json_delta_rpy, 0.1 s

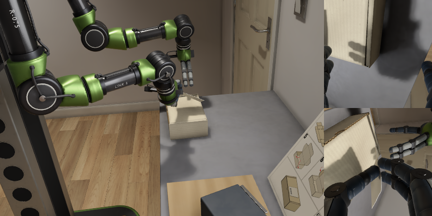R 453 67 936, 32 82 -47, 17 44 88, 0, tips 0 -6 144, 12 8 146, -12 8 146. L 515 250 895, -1 -33 -94, 2 94 -33, 126, tips 0 75 145, 12 -74 146, -12 -74 147. Base. Camera 352 -941 1423, 4 88 -47, 99 -9 -9

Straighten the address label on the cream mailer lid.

{"right": {"position": {"x": -1.2, "y": 0.5, "z": -7.9}}}
